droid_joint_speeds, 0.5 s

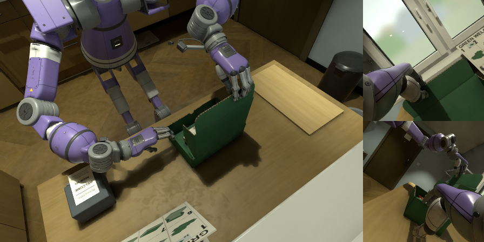R joints 71 42 -51 80 125 -60 -83, 514 -83 64, 4 54 -84, 5 84 54, 68, tips 15 6 124, 21 88 125, 3 88 125, -12 88 122. L joints 131 43 -99 107 36 -62 78, 651 117 281, 44 -2 -90, -90 5 -44, 0, tips 15 -40 124, 22 -53 125, 4 -52 125, -12 -52 122. Torso joints 381. Base. Camera 927 -206 722, -54 28 -79, 57 82 -9

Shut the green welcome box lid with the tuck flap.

[0.00, 0.00, 0.00, 0.00, 0.00, 0.00, 0.00, 0.45, 0.000, 0.000, 0.000, 0.000, 0.000, 0.000, 0.000, 0.000, 0.000, 0.000, 0.000, 0.000, -0.35, 0.13, -0.06, 0.37, -1.27, -0.21, 0.62, 1.00, 0.000, 0.000, 0.000, 0.000, 0.000, 0.000, 0.000, 0.000, 0.000, 0.000, 0.000, 0.000, 0.001, 0.000, 0.000, 0.000]
